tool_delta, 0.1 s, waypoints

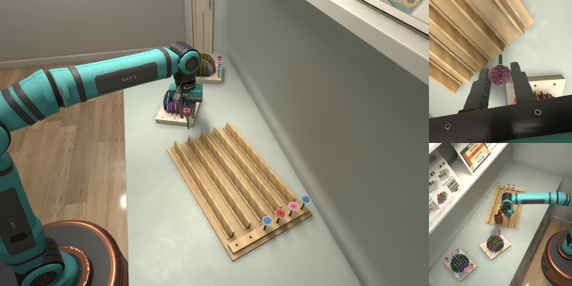R -86 631 770, 0 100 0, -100 0 0, 30. Base. Camera 792, 1 71 70, 100 -2 0

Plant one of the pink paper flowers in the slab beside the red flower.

R436536507500499508498 B500499500
